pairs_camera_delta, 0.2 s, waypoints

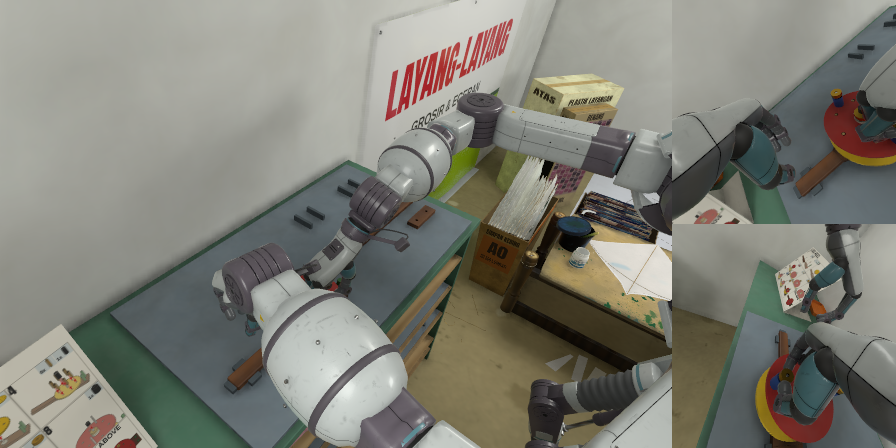R -21 174 945, -7 78 63, -84 29 -45, 8, tips 24 37 133, 26 76 135, 9 56 79. L -181 184 831, -6 78 62, 64 50 -58, 34, tips 21 -31 153, 34 -85 154, 9 -86 154. Base. Camera 1677, 7 -78 -63

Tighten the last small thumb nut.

R: position x=+0 y=-1 z=-1 rotation rx=+0.3 ry=-0.2 rz=+0.2 grip=+2 thumb thumb_x=+0 thumb_y=-2 thumb_z=+0 index index_x=+1 index_y=+4 index_z=+0 middle middle_x=+0 middle_y=-1 middle_z=+4 | L: position x=+0 y=-1 z=+0 rotation rx=+0.1 ry=-0.1 rz=+0.1 grip=+1 thumb thumb_x=+0 thumb_y=-1 thumb_z=+0 middle middle_x=+0 middle_y=+0 middle_z=+0 | base forward=+0 left=+0 turn_left=+0.0
